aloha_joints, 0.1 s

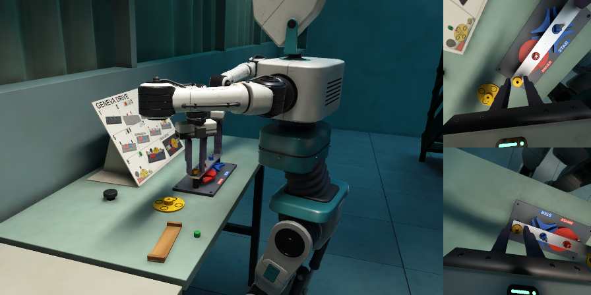R joints 94 18 -98 110 -89 83 66, 364 -24 78, 0 -1 -100, -42 91 -1, 35. L joints 94 60 -100 138 87 -84 45, 306 213 78, 0 0 -100, -53 -85 0, 35. Torso joints 385. Base. Camera -357 1173 541, 48 -82 -31, -86 -51 3
[1.642, 1.050, -1.741, 2.403, 1.511, -1.469, 0.792, 0.28, 1.635, 0.319, -1.708, 1.917, -1.553, 1.449, 1.157, 0.28, 0.385, 0.000, 0.000, 0.000]

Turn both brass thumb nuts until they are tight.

[1.617, 1.050, -1.717, 2.402, 1.505, -1.481, 1.255, 0.28, 1.626, 0.320, -1.703, 1.917, -1.560, 1.454, 0.647, 0.28, 0.385, 0.000, 0.000, 0.000]
